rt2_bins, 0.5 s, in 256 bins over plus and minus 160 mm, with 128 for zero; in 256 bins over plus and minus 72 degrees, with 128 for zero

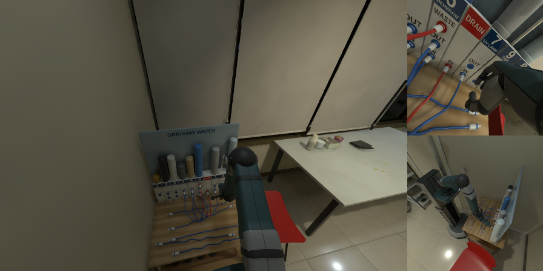R 586 -73 893, 9 2 -100, 97 -22 9, 11, tips 17 28 106, 18 66 108, 7 44 74. Camera 28 156 1775, 83 -16 -54, -19 -98 0

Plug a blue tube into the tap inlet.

0 121 86 94 77 139 171 225 128 128 128 128 128 128 128 128 128
